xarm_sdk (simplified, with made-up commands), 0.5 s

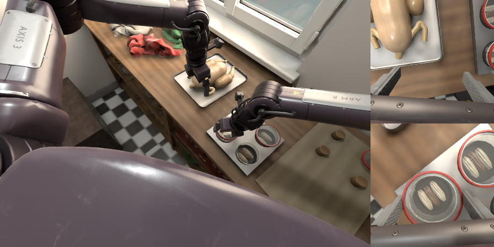R 447 -48 69, 25 12 -96, 42 -91 0, 99. L 562 119 160, 12 -12 -99, -73 -68 0, 110. Base. Camera 117 22 660, 44 16 -89, 34 -94 0
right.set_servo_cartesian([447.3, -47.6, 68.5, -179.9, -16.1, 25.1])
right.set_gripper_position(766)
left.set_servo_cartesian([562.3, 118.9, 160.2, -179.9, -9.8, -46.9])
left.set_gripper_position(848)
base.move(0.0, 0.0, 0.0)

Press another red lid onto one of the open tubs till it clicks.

right.set_servo_cartesian([446.5, -47.8, 50.1, -179.9, -16.1, 25.1])
right.set_gripper_position(693)
left.set_servo_cartesian([562.3, 118.8, 160.2, -179.9, -9.8, -46.9])
base.move(0.1, 0.0, 0.0)
